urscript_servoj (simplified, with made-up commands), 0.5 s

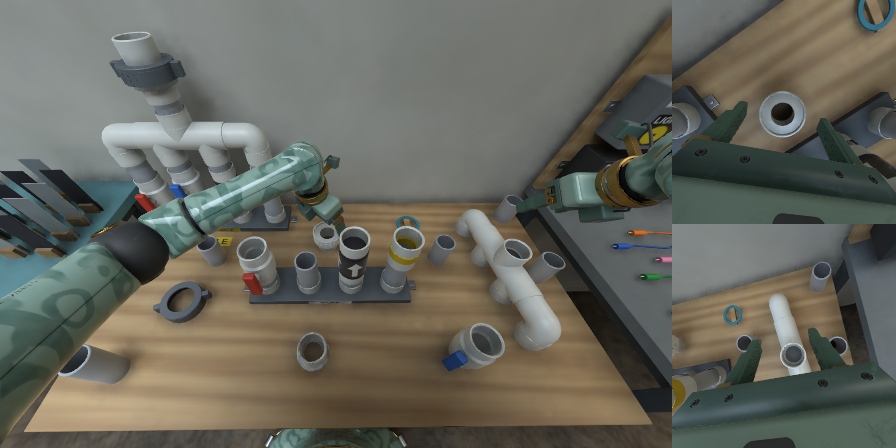R joints 63 84 -50 122 93 -81 62, 504 -400 945, 51 2 -86, 1 -100 -2, 66. L joints 73 15 -68 81 88 -100 44, 580 22 813, 18 -19 -96, -71 -70 0, 98. Torso joints 248. Base. Head 0 50. Camera 182 0 1278, 64 0 -77, 0 -100 0
right: servoj([1.1013, 1.4645, -0.8649, 2.1213, 1.6201, -1.4147, 1.0846])
right: rq_move(102)
left: servoj([1.2771, 0.2543, -1.1863, 1.4067, 1.5290, -1.7392, 0.7637])
left: rq_move(29)
set_torso([0.248])
set_base([0.000, 0.000, 0.0000])
set_head([-0.0015, 0.8729])

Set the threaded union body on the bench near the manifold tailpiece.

right: servoj([1.1081, 1.4666, -0.8605, 2.1233, 1.6287, -1.4218, 1.0862])
left: servoj([1.2818, 0.2563, -1.1882, 1.4134, 1.5318, -1.7424, 0.7696])
set_torso([0.244])
set_base([0.000, 0.000, 0.0002])
